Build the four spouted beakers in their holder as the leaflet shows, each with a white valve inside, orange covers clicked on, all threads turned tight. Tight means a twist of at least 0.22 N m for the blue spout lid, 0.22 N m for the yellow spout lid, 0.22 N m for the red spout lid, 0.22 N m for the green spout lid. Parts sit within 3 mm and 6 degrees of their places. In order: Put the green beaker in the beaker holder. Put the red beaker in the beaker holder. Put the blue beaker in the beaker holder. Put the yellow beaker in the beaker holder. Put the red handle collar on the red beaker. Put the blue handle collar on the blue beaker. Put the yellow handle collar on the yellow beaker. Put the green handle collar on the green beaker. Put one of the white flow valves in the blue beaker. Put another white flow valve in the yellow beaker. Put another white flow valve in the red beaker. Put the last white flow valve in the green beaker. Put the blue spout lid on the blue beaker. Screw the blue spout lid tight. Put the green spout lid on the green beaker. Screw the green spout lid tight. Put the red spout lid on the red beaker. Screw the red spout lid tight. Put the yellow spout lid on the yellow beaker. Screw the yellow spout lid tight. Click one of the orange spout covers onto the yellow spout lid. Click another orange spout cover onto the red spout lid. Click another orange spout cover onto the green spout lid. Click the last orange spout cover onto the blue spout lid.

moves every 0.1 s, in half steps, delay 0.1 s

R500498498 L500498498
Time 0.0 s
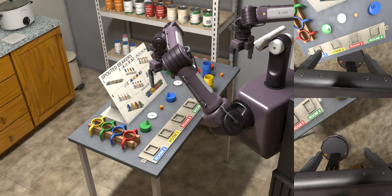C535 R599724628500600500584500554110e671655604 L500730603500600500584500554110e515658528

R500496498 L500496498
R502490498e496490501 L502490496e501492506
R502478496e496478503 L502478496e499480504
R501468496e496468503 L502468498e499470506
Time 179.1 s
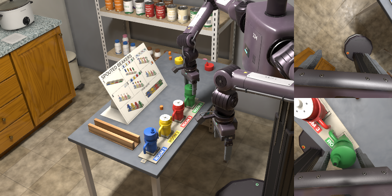C535 R537770640500600500441500581069e574664692 L549725481500600500488500599110e606644437

R502498500500388500500
R502498500500390502500
R504500501500390500500e494496499
R504500501500390500500
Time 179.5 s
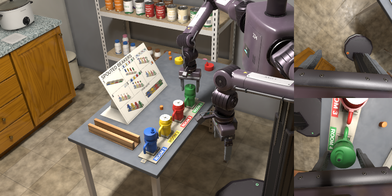C535 R537770640500600500402500520069e575664692 L549725481500600500488500599110e606644437

R500498500500390500500
R502498500500388500500
R502498500500388502500
R502500500500390502500e494496497
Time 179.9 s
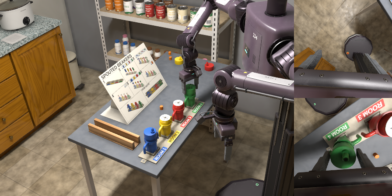C535 R537770640501600500420500440069e574664692 L549725481500600500488500599110e606643437

R502500500500390500500
R502498500500388500500
R502498500500388500500
R502498500500390500500
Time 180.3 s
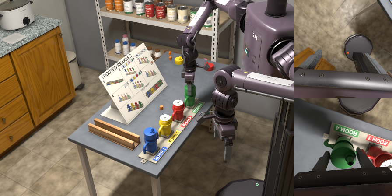C535 R537770640500600500492500400069e574663692 L549725481500600500488500599110e606644437

R502500500500390500500e490494497
R502500500500388500500
R500498500500388502500
R502498500500390500500
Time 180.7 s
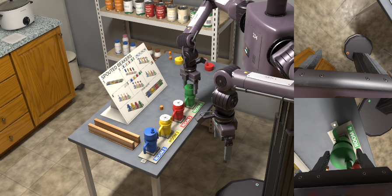C535 R537770640500600500576500435069e573662692 L549725481500600500488500599110e606643437

R504498501500390500500
R502500500500392500500
R502500500500404500500
R502500500500424500483e492494499
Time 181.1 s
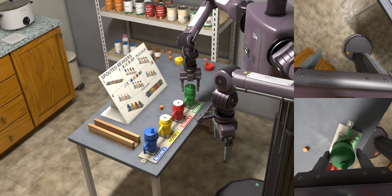C535 R537770640500600500600500502069e574662692 L549725481500600500488500599110e606643437

R502498500500456500500
hold
hold
hold
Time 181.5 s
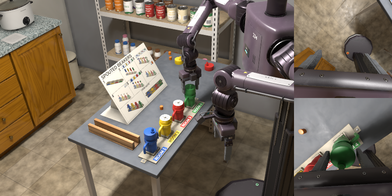C535 R537770640500600500592500538067e573662692 L549725481500600500488500599110e606644437

hold
hold
R502500500500508500500
R502500500500518500493
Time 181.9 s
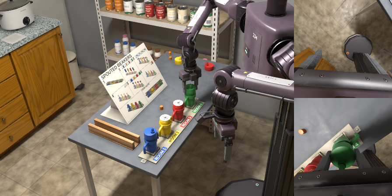C535 R537770640500600500593500537058e573662692 L549725481500600500488500599110e606644437

R504500501500538500500
R504500501500560500500
R502500500500584500500
R502500500500604500500
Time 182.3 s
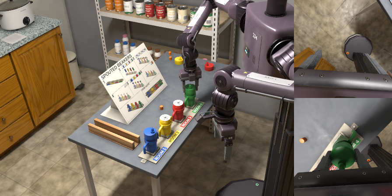C535 R537770640500600500600500502058e573662692 L549725481500600500488500599110e606644437

R504500501500614500500
R504500501500616500500
R504500501500616500500e494500497
R504500501500616500500
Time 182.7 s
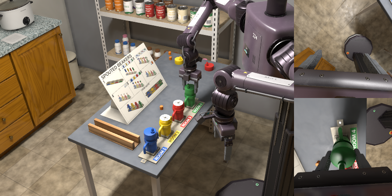C535 R537770640500600500575500434058e574663692 L549725481500600500488500599110e606644437

R502500500500614500500
R502500500500616498500
R504500501500616498500
R504500501500616500500e494500497
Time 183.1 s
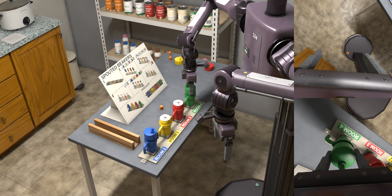C535 R537770640500600500497500400058e574663692 L549725481500600500488500599110e606644437

R504500501500616500500
R504500501500614498500
R504500501500616498500
R504500501500616498500
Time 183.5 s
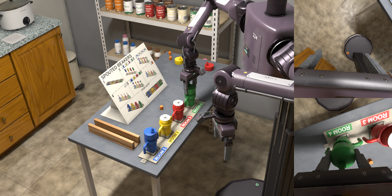C535 R537771640500600500415500447058e574664692 L549725481500600500488500599110e606644437

R504500501500616498500e490500497
R504500501500616498500
R504500501500616498500
R504498501500616500500
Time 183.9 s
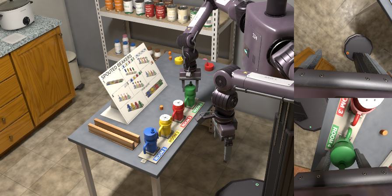C535 R537771640500600500405500532058e574664692 L549725481500600500488500599110e606644437

R504498501500616500500
R502500500498614498500
R502500500498614498500e492496499
R504498501500612500500
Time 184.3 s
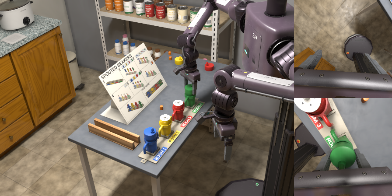C535 R537771640500600500464500593058e575664692 L549725481500600500488500599110e606644437

R504498499500596500500
R502498500500572498500
R502498500498548498500
R504498501500530500500
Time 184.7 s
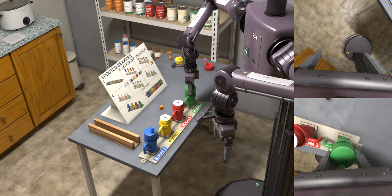C535 R537771640500600500527500596058e575664692 L549725481500600500488500599110e606643437

R504498501500516500500
hold
hold
R502498500500504500515
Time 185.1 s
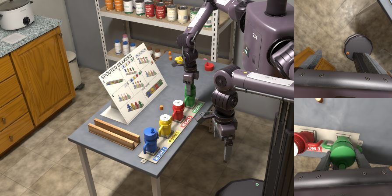C535 R537771640500600500535500594058e575665692 L549725481500600500488500599110e606644437

hold
hold
hold
hold
hold
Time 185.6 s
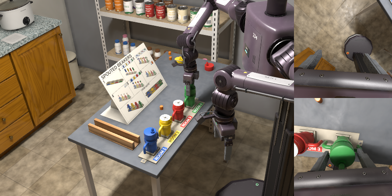C535 R537771640500600500536500593073e575664692 L549725481500600500488500599110e606643437

hold
hold
R502500500
hold
R502500498
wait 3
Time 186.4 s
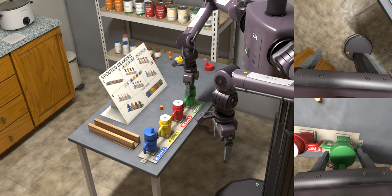C535 R537771640500600500536500593073e574665692 L549725481500600500488500599110e606643437

R502478500
R502452502500500500511
R503422508500496502500
R512406520500486500500
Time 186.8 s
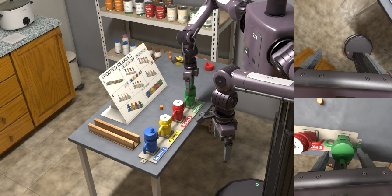C535 R537761641500600500535500594073e579662694 L549725481500600500488500599110e606643437

R525430554500466500500
R537470587502446500500
R544500602502436500500e606494507 Le496496501
R544518600500430500500e597496500
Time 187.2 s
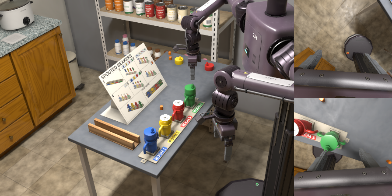C535 R544752657500600500500500600084e600659697 L549725481500600500488500599110e606643437

R541526594500426500500e579492496
R539528592500424498500e561490494
R537528589500422500500
R537526587502422500500
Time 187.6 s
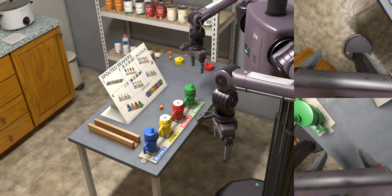C535 R552759677500600499446501584084e616657695 L549725481500600500488500599110e606643437

R540526586502422500500
R538526585500420502500e523488493
R538526585500420502500e519486494
R537526587502422500500e502488498
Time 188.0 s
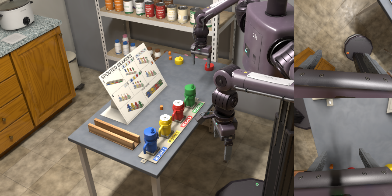C535 R560765696500600499408500540084e621653694 L549725481500600500488500599110e606643437

R537526587502422500500e492486501
R537526587500422500500e488488502
R541528592500424500500
R541528594502428502500
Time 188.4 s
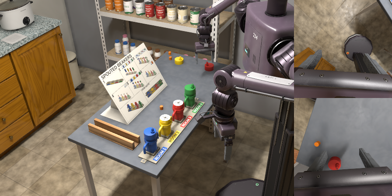C535 R568771717501600499402501482084e618651694 L549725481500600500488500599110e606643437

R541530592502434502500
R539532588502440500500
R528532566500456500500
R517528540500472500500
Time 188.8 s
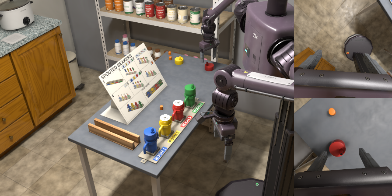C535 R576778735500600499418500443084e609653696 L549725481500600500488500599110e606643437

R510516517
hold
R504498499502500500500
hold
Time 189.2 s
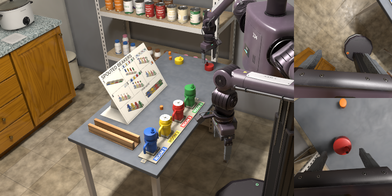C535 R577781738500600500422500438084e607654697 L549725481500600500488500599110e606643437

R502500498500498500500
R502514498500488500500
R504532497500476500500
R504548497500476500500
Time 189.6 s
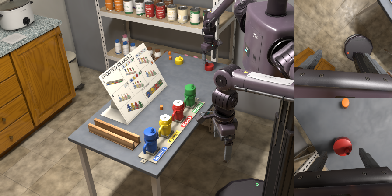C535 R577783738500600500426500433084e605654697 L549725481500600500488500599110e606643437

R504556499502484500500
R502548498502492502500
R502532496
R504516497500500500500
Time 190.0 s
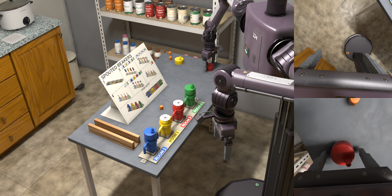C535 R577795737500600500434500425084e595661697 L549725481500600500488500599110e606643437

hold
hold
R502496500500500500468
hold
